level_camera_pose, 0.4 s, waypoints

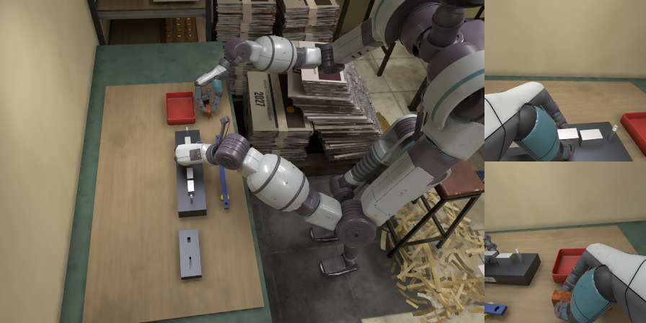R -68 1081 1072, 4 78 -62, -100 3 -3, 5, tips 23 39 153, 24 73 155, 9 56 78. L -121 1046 819, -14 80 58, 97 -1 24, 5, tips 22 -40 152, 24 -74 155, 9 -56 78. Camera 1126, 5 80 60, 100 -6 0
R483770518504578438400503497005t500500500i500500500m500500500 L470762455486580558597499524005t500500500i500500500m500500500

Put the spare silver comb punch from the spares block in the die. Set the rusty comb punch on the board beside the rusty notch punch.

R483770518504578438400503497000t500501499i500499500 L470762455486580558597499524000t503484495i502516494
